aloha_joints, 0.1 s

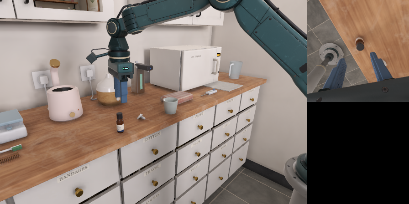R joints 26 43 65 0 70 123, 525 -254 140, 2 -1 -100, 51 -86 2, 50. Camera 383 370 350, 5 -94 -34, -100 -5 0
[0.449, 0.751, 1.136, 0.006, 1.230, 2.147, 0.45]

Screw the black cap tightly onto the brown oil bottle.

[0.450, 0.699, 1.150, 0.006, 1.271, 2.145, 0.45]
